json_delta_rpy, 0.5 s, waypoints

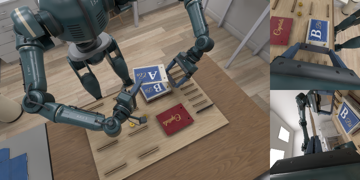R 472 29 189, -45 89 -4, 5 -2 -100, 3. L 489 218 80, -11 -64 -76, -96 26 -8, 99. Base. Camera 750 -141 700, -45 23 -86, 58 81 -8

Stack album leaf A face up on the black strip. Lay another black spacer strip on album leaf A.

{"right": {"position": {"x": -8.8, "y": 11.4, "z": -1.4}, "rotation": {"roll": 1.0, "pitch": 2.5, "yaw": -0.5}, "grip": 0.00}, "left": {"position": {"x": -11.3, "y": -2.9, "z": -5.9}, "rotation": {"roll": -3.5, "pitch": 5.3, "yaw": 3.9}, "grip": 0.85}, "base": {"forward": -0.1, "left": 0.0, "turn_left": 0.0}}
